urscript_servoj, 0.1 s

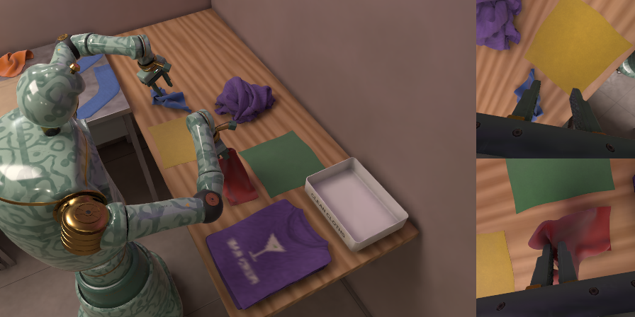R joints 74 6 -75 86 84 -115 110, 530 21 944, 35 0 -94, 1 -100 0, 8. L joints 90 75 -74 123 116 -108 13, 438 343 1053, 26 1 -97, -90 -35 -25, 44. Torso joints 336. Base. Camera 198 -813 1984, 27 58 -77, 89 -45 -3
servoj([1.2893, 0.1100, -1.3019, 1.5064, 1.4696, -2.0122, 1.9150]) # right
rq_move(236) # right
servoj([1.5689, 1.3056, -1.2917, 2.1541, 2.0298, -1.8838, 0.2295]) # left
rq_move(154) # left
set_torso([0.336])
set_base([0.000, 0.000, 0.0000])

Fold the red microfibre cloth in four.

servoj([1.3423, 0.1613, -1.2775, 1.5674, 1.5734, -2.0824, 1.9513]) # right
rq_move(244) # right
servoj([1.5692, 1.3051, -1.2920, 2.1545, 2.0298, -1.8849, 0.2309]) # left
set_base([0.000, 0.000, 0.0001])
